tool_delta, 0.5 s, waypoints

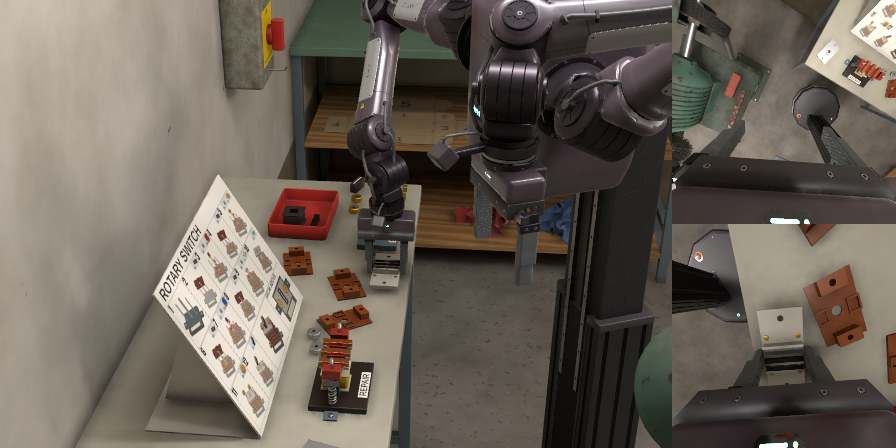R 82 1046 1764, 0 100 0, -99 0 14, 55. L 193 621 1083, 0 100 0, -27 0 96, 110. Base. Camera 1068, -1 47 88, 100 2 0

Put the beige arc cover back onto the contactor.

R576540430499500500493 L500500500500500500500 B500500500
